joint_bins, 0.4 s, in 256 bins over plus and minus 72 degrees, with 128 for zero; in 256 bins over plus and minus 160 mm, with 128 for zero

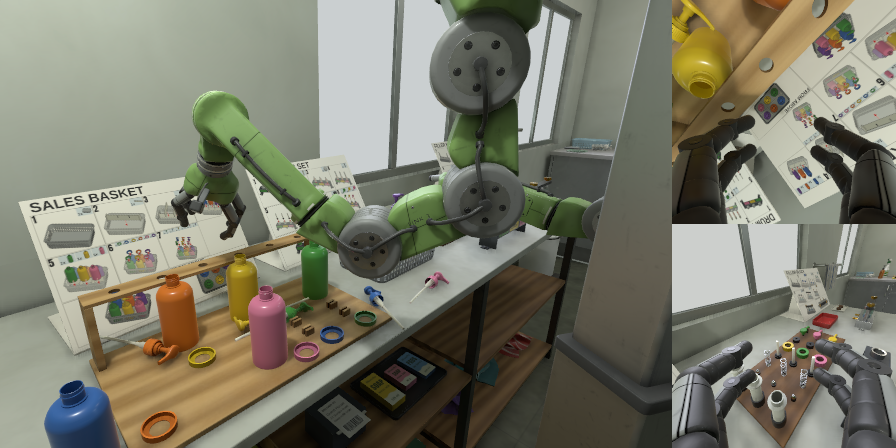R joints -29 -29 71 59 97 66 -42, 627 -109 1036, 90 -36 -24, -37 -93 0, 68, tips 18 -42 147, 18 42 147, -18 42 146, -18 -42 147. L joints 63 -9 58 84 153 134 -27, 381 581 1048, 52 20 -83, 19 92 35, 64, tips 18 40 147, 18 -40 146, -18 -40 146, -18 40 146. Torso joints 734. Base. Camera -374 493 1276, 92 -22 -31, -23 -97 0

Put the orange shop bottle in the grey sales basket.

128 128 128 128 128 128 128 139 128 128 128 128 128 128 128 128 128 128 128 128 149 125 130 128 121 142 145 130 128 128 128 128 128 128 128 128 128 128 128 128 128 128 128 128
